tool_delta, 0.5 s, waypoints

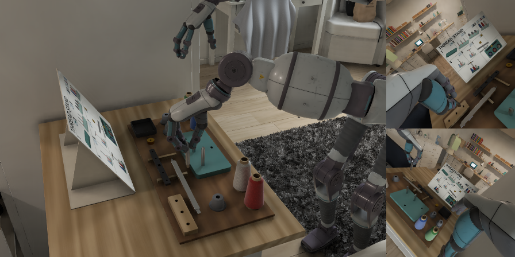R 14 524 1343, 0 100 0, -81 0 -58, 119, tips 21 -13 152, 30 130 154, 6 130 155. L -17 597 847, -1 100 -1, 99 1 13, 1, tips 22 -46 153, 34 -67 155, 9 -68 154. Camera 807, 0 54 84, 100 0 0

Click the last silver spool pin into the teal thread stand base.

R500500499500500500500 L689520501499500519499t500495499i500503499m500503499
